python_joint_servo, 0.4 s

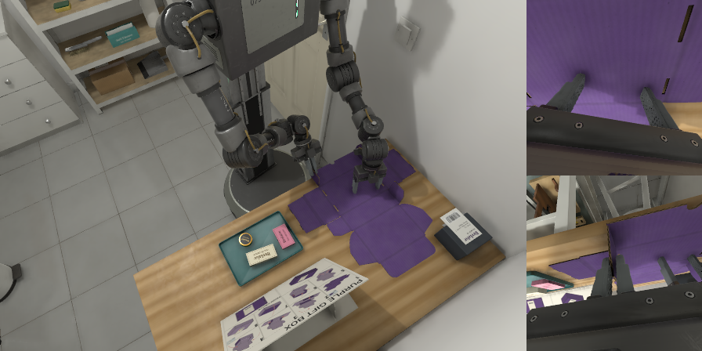R joints 35 4 -119 86 30 -88 97, 350 -4 796, 60 -9 -79, 15 99 0, 8. L joints 17 0 -18 62 -17 -66 7, 527 125 756, 19 -10 -98, 45 89 0, 84. Torso joints 915. Base. Camera 778 -504 1851, -44 27 -86, 61 79 -6
right.servo_j([0.615, 0.064, -2.082, 1.498, 0.522, -1.537, 1.686])
right.gripper.move(0.008)
left.servo_j([0.305, -0.008, -0.311, 1.090, -0.300, -1.156, 0.125])
left.gripper.move(0.084)
torso.move(0.915)
base.move(0.000, 0.000, 0.000)

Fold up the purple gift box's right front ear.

right.servo_j([0.611, 0.060, -2.075, 1.485, 0.519, -1.530, 1.684])
right.gripper.move(0.009)
left.servo_j([0.312, -0.008, -0.326, 1.047, -0.284, -1.120, 0.122])
base.move(0.000, 0.000, 0.001)
